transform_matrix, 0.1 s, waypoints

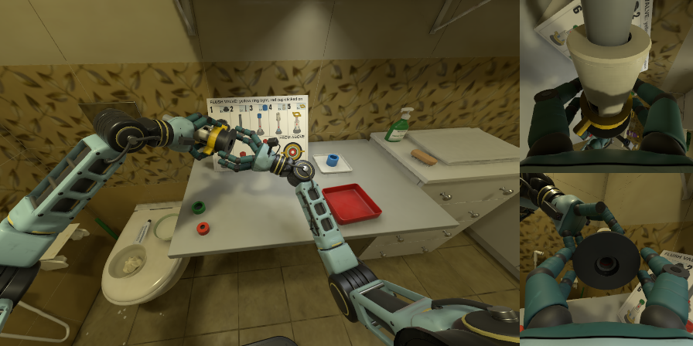R 585 -21 1042, 46 85 27, 83 -52 21, 93, tips 19 -54 131, 19 54 131, -19 56 132, -19 -55 131. L 616 39 1061, 61 -64 -47, 25 -40 88, 44, tips 19 31 131, 19 -29 131, -19 -44 131, -19 43 131. Base. Head -11 41. Camera 137 -16 1322, 73 -15 -66, -20 -98 0
right matrix: -0.318 0.831 0.457 0.585 -0.128 -0.515 0.847 -0.021 0.939 0.211 0.270 1.042; gripper: 0.093; thumb: 0.019 -0.054 0.131; index: 0.019 0.054 0.131; middle: -0.019 0.056 0.132; ring: -0.019 -0.055 0.131
left matrix: 0.751 0.250 0.611 0.616 0.654 -0.402 -0.640 0.039 0.085 0.881 -0.465 1.061; gripper: 0.044; thumb: 0.019 0.031 0.131; index: 0.019 -0.029 0.131; middle: -0.019 -0.044 0.131; ring: -0.019 0.043 0.131
base: 0.000 0.000 0.000
head: -0.200 0.721

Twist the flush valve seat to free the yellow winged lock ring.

right matrix: -0.303 0.836 0.458 0.585 -0.131 -0.513 0.848 -0.020 0.944 0.197 0.265 1.043; gripper: 0.105; thumb: 0.019 -0.060 0.131; index: 0.019 0.060 0.131; middle: -0.019 0.061 0.132; ring: -0.019 -0.060 0.131
left matrix: 0.754 0.241 0.611 0.615 0.651 -0.396 -0.647 0.039 0.086 0.886 -0.456 1.061; gripper: 0.030; thumb: 0.019 0.014 0.127; index: 0.018 -0.001 0.122; middle: -0.020 -0.001 0.120; ring: -0.020 0.001 0.120
head: -0.190 0.723
